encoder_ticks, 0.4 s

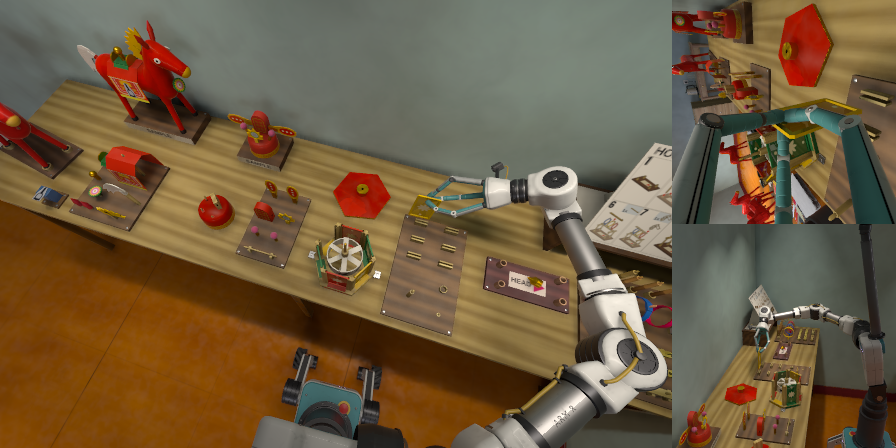R joints 107 52 -103 66 -27 73 -59, 711 -158 176, 1 83 -55, -50 -47 -73, 0, tips 0 -4 198, 4 2 199, -8 4 199. Torso joints 176. Base. Camera 247 4 935, 40 10 -91, 23 -97 -1
3263,2637,881,2802,1742,2876,1372,0,0,-4,198,4,2,199,-8,4,199,176,0,0,2048

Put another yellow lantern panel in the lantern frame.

3313,2517,889,2779,1739,3001,1347,19,0,11,192,-18,-10,188,14,-8,188,176,0,0,2048
